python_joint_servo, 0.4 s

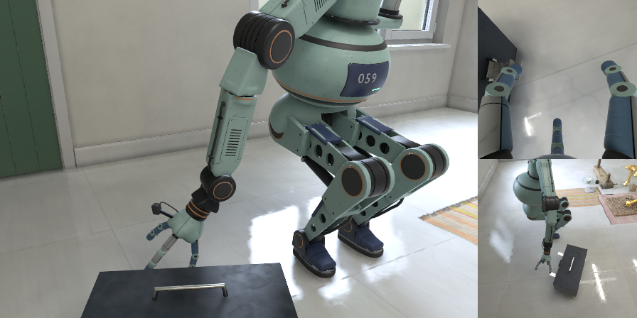R joints 75 116 55 23 -24 136, -95 -526 105, -22 -52 -82, -67 69 -26, 140, tips 0 -70 150, 71 41 147, -71 41 147. Torso joints 14. Camera 722 -774 677, -81 47 -34, 50 87 0
arm.servo_j([1.305, 2.026, 0.967, 0.395, -0.414, 2.374])
arm.gripper.move(0.140)
arm.move_thumb(0.000, -0.070, 0.150)
arm.move_index(0.071, 0.041, 0.147)
arm.move_middle(-0.071, 0.041, 0.147)
torso.move(0.014)

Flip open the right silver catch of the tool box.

arm.servo_j([1.366, 1.993, 1.107, 0.142, -0.591, 2.493])
arm.gripper.move(0.142)
arm.move_thumb(0.000, -0.078, 0.148)
